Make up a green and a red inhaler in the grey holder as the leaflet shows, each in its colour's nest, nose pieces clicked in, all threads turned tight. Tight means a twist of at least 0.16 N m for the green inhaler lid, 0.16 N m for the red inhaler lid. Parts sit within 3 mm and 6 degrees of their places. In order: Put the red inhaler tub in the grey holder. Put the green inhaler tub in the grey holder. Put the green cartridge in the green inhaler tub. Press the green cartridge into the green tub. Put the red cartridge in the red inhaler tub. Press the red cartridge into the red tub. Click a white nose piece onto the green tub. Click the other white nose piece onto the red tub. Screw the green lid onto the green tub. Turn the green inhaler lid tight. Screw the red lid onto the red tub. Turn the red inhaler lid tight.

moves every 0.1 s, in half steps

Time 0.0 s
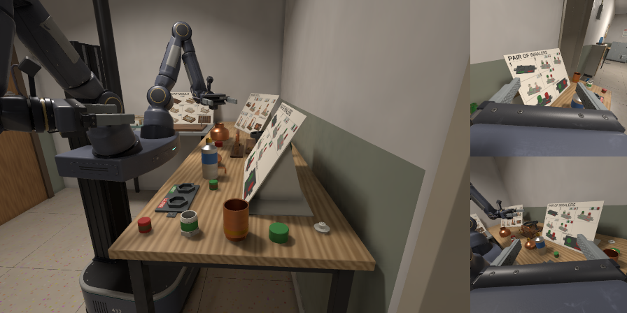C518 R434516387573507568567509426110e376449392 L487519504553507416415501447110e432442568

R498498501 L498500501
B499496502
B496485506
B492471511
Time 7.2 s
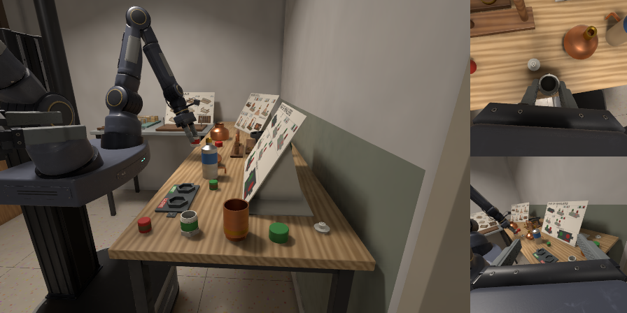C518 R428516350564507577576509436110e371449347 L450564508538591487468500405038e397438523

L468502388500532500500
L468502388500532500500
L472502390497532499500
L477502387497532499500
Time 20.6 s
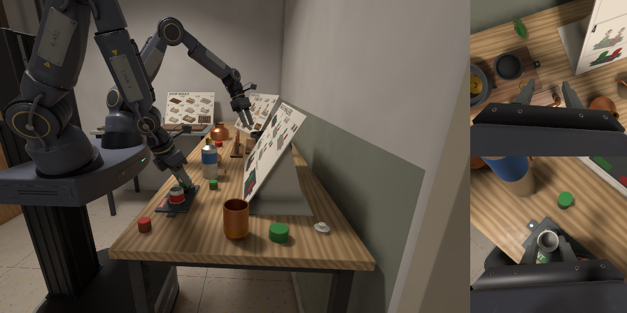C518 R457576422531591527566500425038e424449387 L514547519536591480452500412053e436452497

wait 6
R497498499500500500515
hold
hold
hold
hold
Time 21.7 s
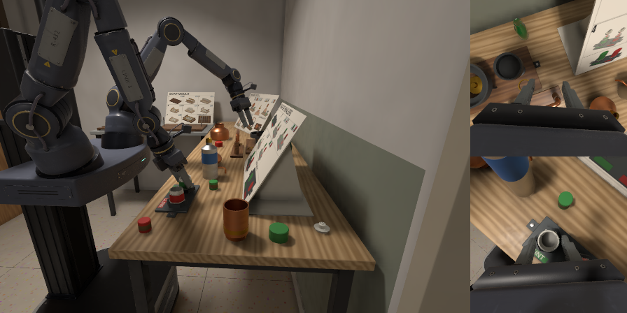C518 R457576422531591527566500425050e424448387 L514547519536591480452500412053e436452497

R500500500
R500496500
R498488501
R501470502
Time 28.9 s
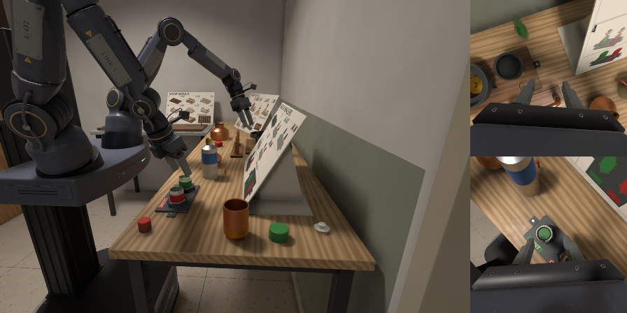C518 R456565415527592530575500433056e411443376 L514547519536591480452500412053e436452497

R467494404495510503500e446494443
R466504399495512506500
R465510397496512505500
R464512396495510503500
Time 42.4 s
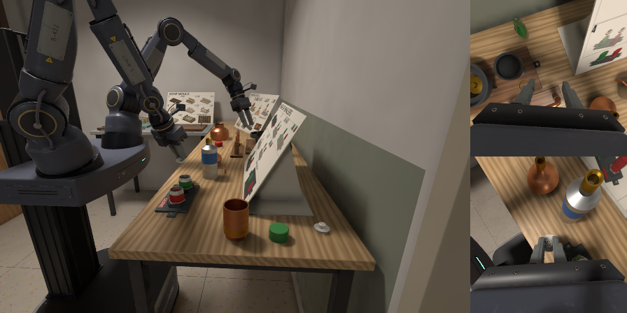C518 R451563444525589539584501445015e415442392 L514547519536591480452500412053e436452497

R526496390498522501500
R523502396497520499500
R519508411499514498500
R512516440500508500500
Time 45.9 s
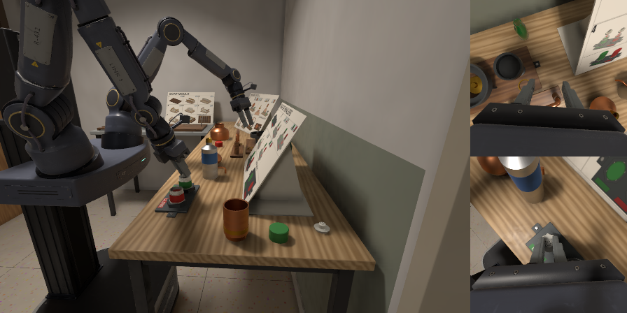C518 R458569423530589534575500434015e418447376 L514547519536591480452500412053e436452497

hold
hold
hold
hold
R502494499
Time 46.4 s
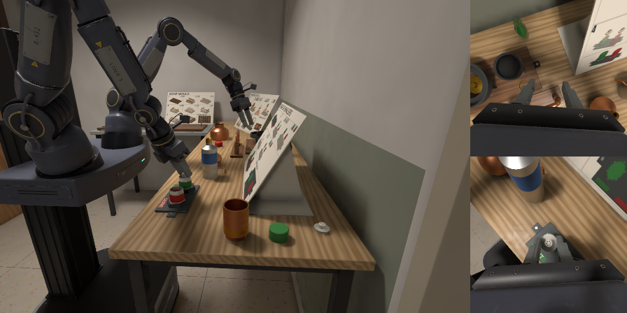C518 R458569423530589534575500434030e418447376 L514547519536591480452500412053e436452497

R503480498
R517466486500502500516
R539454468
R562454449502510499500
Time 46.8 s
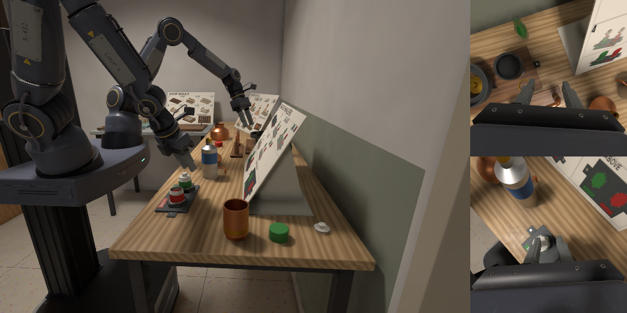C518 R464561418531589534574500433033e412444374 L514547519536591480452500412053e436452497

R575460440502520499500
R582468436502526499500
R584472432501524497500
R586474431501522497500
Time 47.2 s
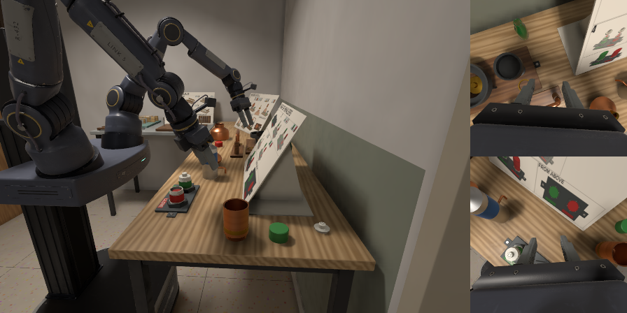C518 R482555404537588529562500421046e410444371 L514547519536591480452500412053e436452497

R587474429501520497500
R587474429502520499500e528518488
R587474429502520499500e531520488
R587472429501520497500e534522493
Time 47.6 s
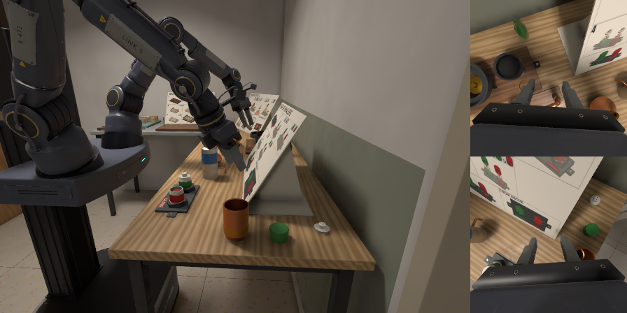C518 R501550389541588524549501413046e416448369 L514547519536591480452500412053e436452497

R586474431499520498500e538524498
R587478429501522497500
R593484430501524497500
R594500439501524497500
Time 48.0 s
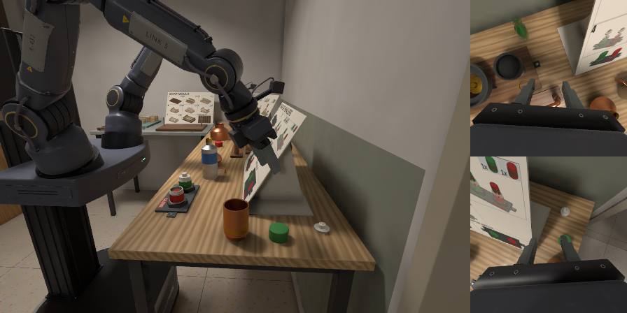C518 R521546374545587517535501406046e425454369 L514547519536591480452500412053e436452497

R593522452501518497500
R588550468501512497500
R576572484499508498500
R565584499499506498500
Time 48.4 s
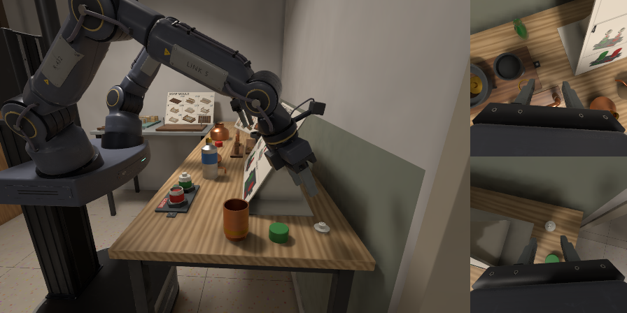C518 R537555368547587514527501404046e440469370 L514547519536591480452500412053e436452497

R553582510499504498500
R540570511499504498500
R526550509
R512526504501502497500
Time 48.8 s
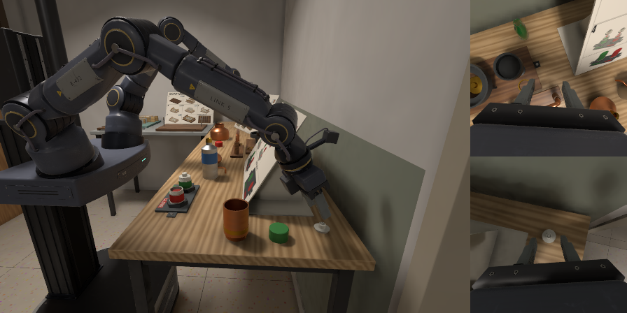C518 R547571370547587512524500403046e449483373 L514547519536591480452500412053e436451497

hold
hold
hold
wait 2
R498498504
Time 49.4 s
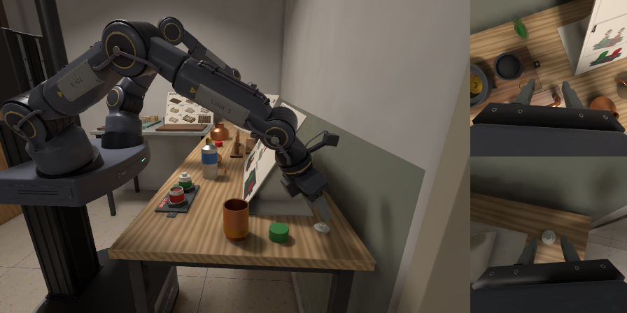C518 R547572370548587512524501403046e450484373 L514547519536591480452500412053e436452497

hold
hold
hold
R503508501
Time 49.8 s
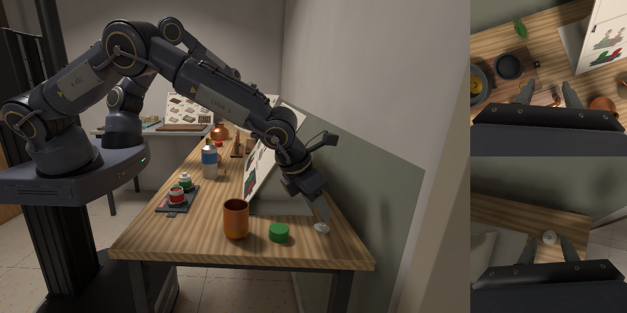C518 R547572370548587512524501403046e450484373 L514547519536591480452500412053e436452497

R507518503
R512530504499500498500
R514534503
R510530500
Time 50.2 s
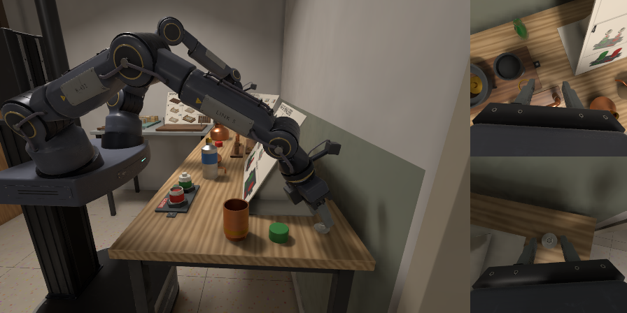C518 R550577371549587512524500403046e453489373 L514547519536591480452500412053e436452497

R504518502500500500460
R501510502500500500460
R500506500499500498460
hold
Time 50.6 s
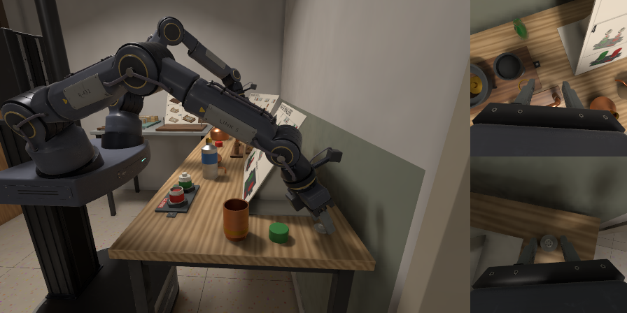C518 R551581371549587512524500403039e454492374 L514547519536591480452500412053e436451497

R498498501500500500461
hold
hold
R497498499
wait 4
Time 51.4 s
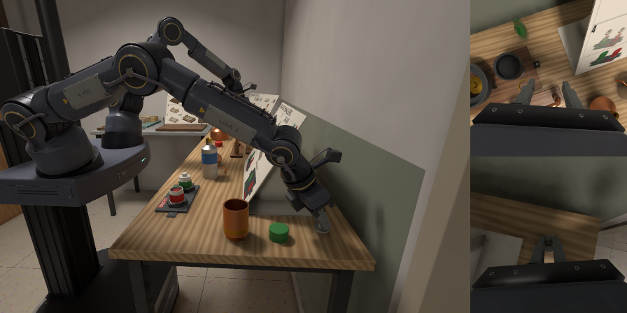C518 R551581371549587512524500403015e454492374 L514547519536591480452500412053e436452497

R492488498
R483474497500498500500
R472452495500496500500
R461432493500496500500
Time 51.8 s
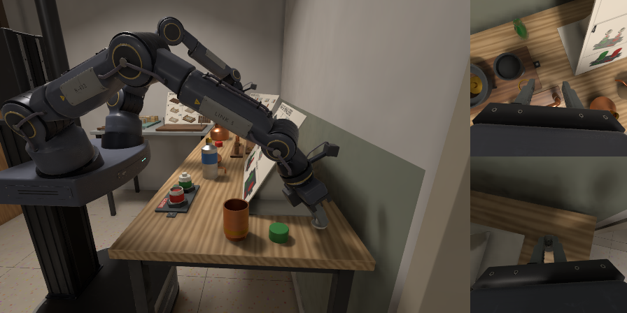C518 R548576370549587512525500403015e451487372 L514547519536591480452500412053e436452497

R448418492500496500500
R438418495500494500500e446420479
R425426501e437420480
R412436510501494502500
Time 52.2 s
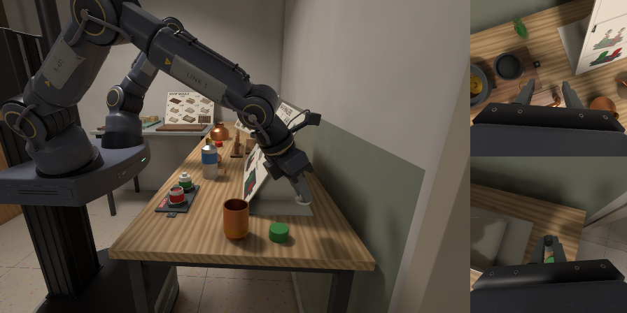C518 R535559369549586514528499404015e439468369 L514547519536591480452500412053e436452497

R404458523501484502500
R400476528501476502500
R395494531499474503500
R397504538501476502500
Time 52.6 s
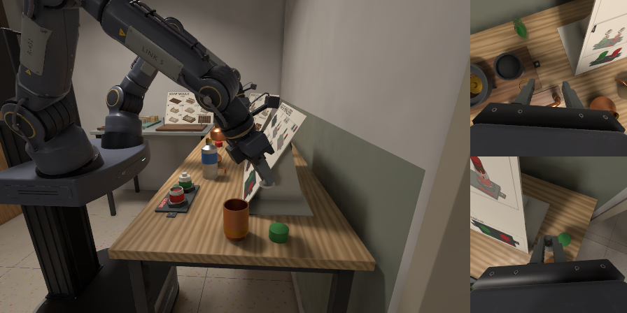C518 R517553374547586520540499408015e424456364 L514547519536591480452500412053e436452497

R396510540501478502500
R398512539500480500500
R399514541500480500500
R398512539501480502500
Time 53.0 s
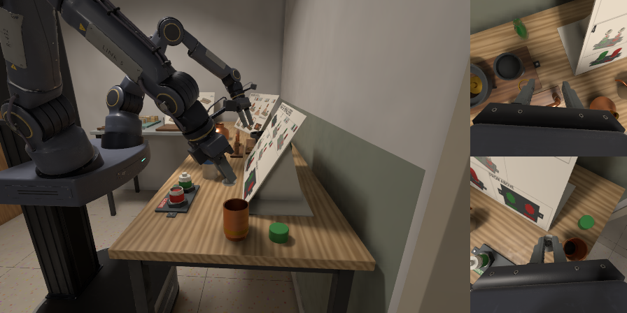C518 R495555382543586526554499416015e412450361 L514547519536591480452500412053e436452497

R398512539501480502500
R398512539500478500500
R399514541500474500500e459496480
R406516536501472502500e467500477
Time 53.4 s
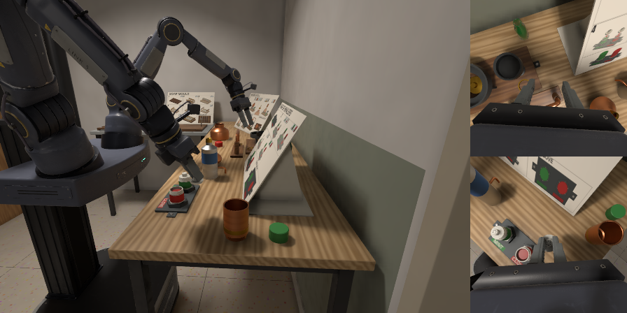C518 R473558391538586533566499425015e402447358 L514547519536591480452500412053e436452497

R414522533501480502500e477502482
R425524528501490502500
R452524519500496500500
R475522510
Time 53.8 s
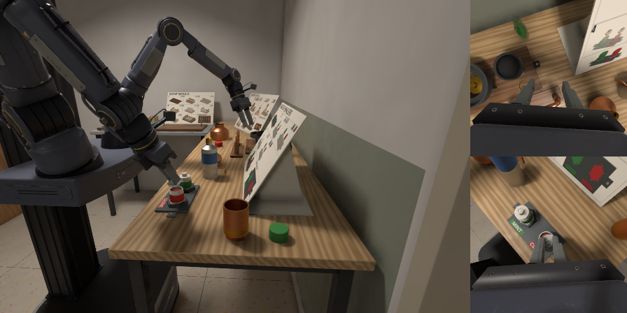C518 R456564398533586538575500434015e399448354 L514547519536591480452500412053e436452497

R490514502
hold
hold
hold
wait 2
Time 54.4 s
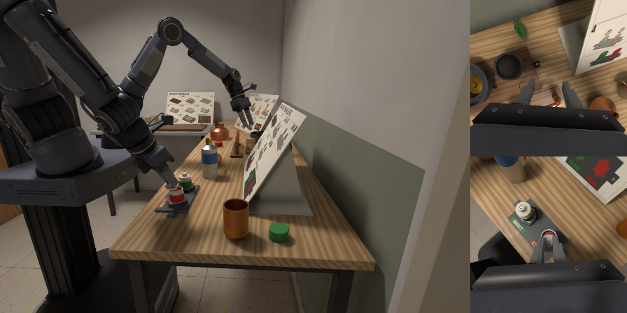C518 R455566398533586538575500434015e400449353 L514547519536591480452500412053e436452497

R500500500
hold
hold
hold
R501500502
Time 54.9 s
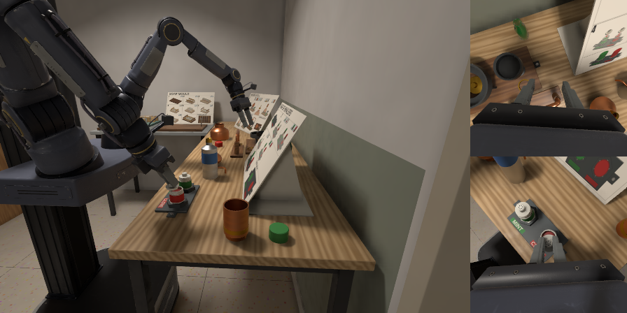C518 R455566398533586538575500434015e400449353 L514547519536591480452500412053e436452497

R503500505
R506498508
R506498508
R506500508
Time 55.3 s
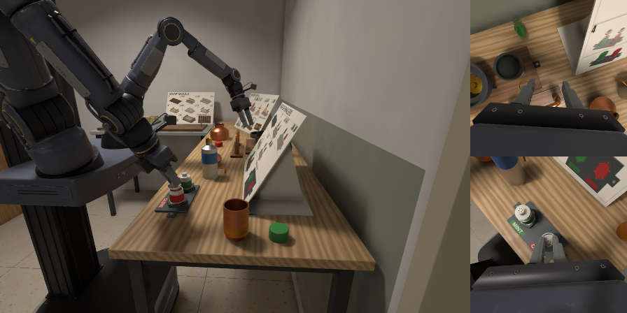C518 R456566400533587538575500434015e402449354 L514547519536591480452500412053e436452497

R505502507
R502506503
R498508501
R498510501
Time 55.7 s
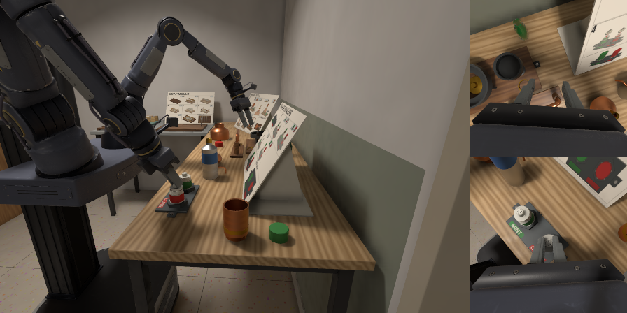C518 R457567400533586538575500434015e404450354 L514547519536591480452500412053e436452497

R498510501
R497510499
R497510499
R497516499
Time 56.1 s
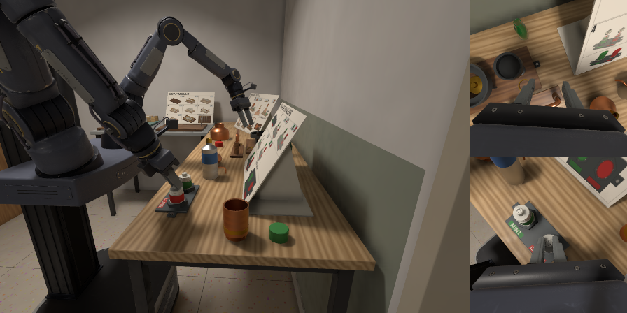C518 R457569400534586538575500434015e405451352 L514547519536591480452500412053e436452497

R497520499499500503500
R499522498
R499500498500500500500
hold
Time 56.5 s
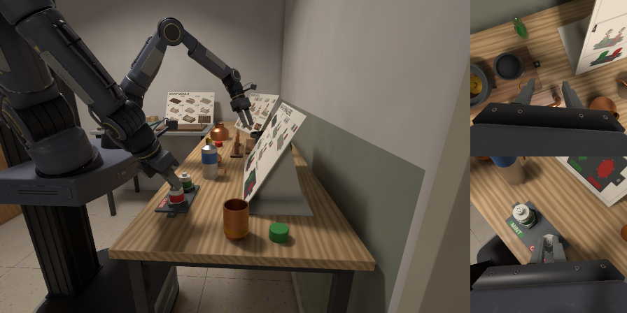C518 R457569400533586539576500435015e405452351 L514548519536591480452500412053e436452497

hold
hold
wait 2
R498498501
hold
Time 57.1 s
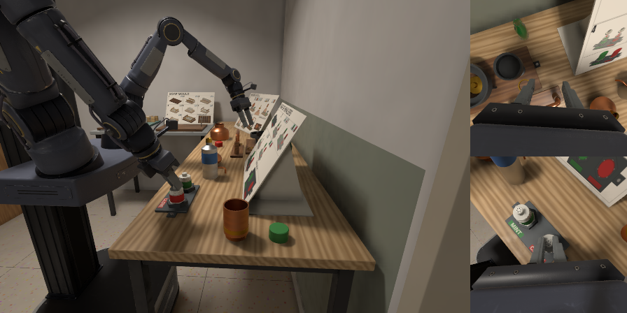C518 R457569400533586539576500435015e405452352 L514547519536591480452500412053e436452497

hold
hold
R497500499500500500515
hold
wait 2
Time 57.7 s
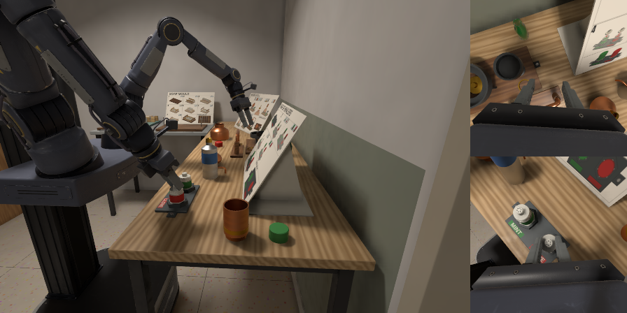C518 R457569400533586538576500435029e405452352 L514547519536591480452500412053e436452497

R500498500
R502488499498498501500
R505474497497494502540
R522460490497490502500
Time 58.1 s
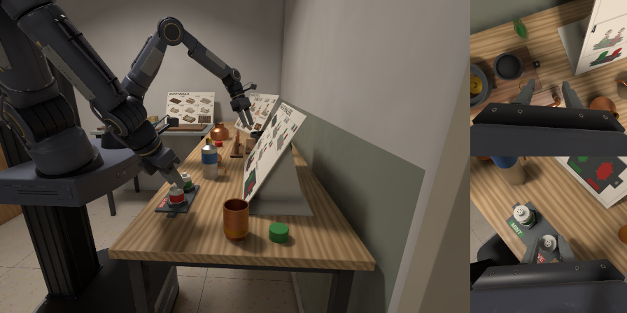C518 R458566400532587538577500436043e404449354 L514547519536591480452500412053e436452497

R540450480496478501500
R552452473487444502500
R558458467481412504500
R566466459476404504500
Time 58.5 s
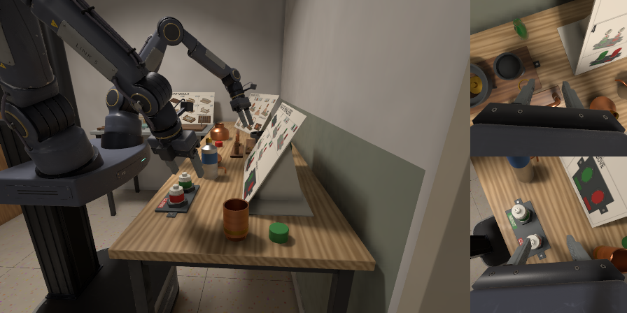C518 R468557395515591539595497470070e405448358 L514547519536591480452500412053e436452497

R576468452478406503500
R583474447478406503500e590556496
R588486444480408502500
R590500444481410494500
